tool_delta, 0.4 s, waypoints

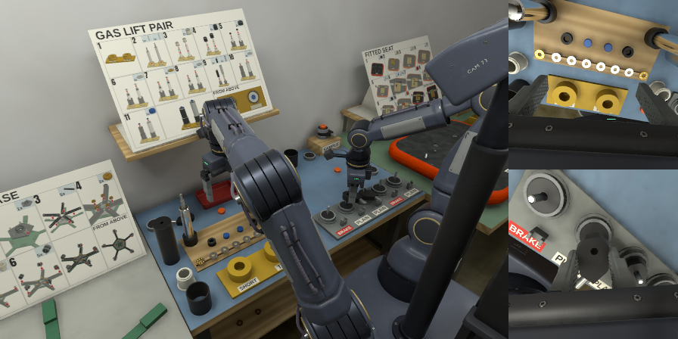R 287 675 820, 0 100 0, 22 0 98, 35. L -96 544 711, 0 100 0, 77 0 64, 110. Base. Camera 1507, -2 56 83, 100 4 0

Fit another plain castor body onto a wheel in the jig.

R501500518500500500491 L500500500500500500500 B500500500
